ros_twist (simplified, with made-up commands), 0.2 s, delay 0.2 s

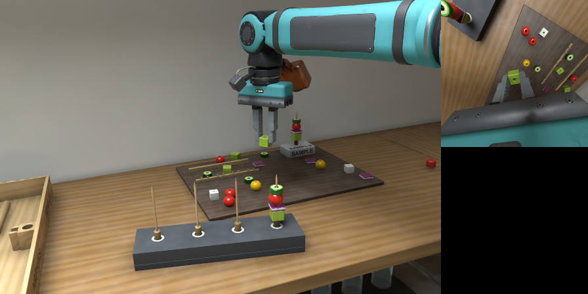R 635 352 161, 1 0 -100, 58 81 0, 22. Base. Camera -182 475 419, 95 -3 -32, -4 -100 -5

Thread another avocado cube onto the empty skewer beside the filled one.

twist: {linear: {x: -0.192, y: 0.088, z: 0.051}, angular: {x: -0.01, y: 0.02, z: 0.66}}
gripper: {position: 0.019}
cmd_vel: {linear: {x: 0.000, y: 0.000}, angular: {z: 0.00}}
